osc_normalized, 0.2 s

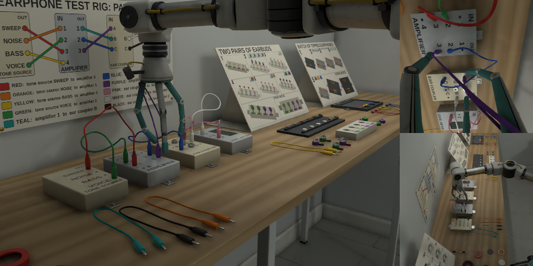R 768 -398 57, -1 1 -100, 83 -56 -1, 108, tips 0 -96 200, 4 2 199, -68 40 197. Base. Camera 67 282 318, 62 -75 -25, -77 -64 0

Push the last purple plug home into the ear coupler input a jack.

[0.000, 0.000, 0.000, 0.000, 0.000, 0.000, -0.34, 0.000, 0.000, 0.000, -0.042, -0.020, -0.029, 0.057, -0.041, 0.026, 0.000, 0.000, 0.000]
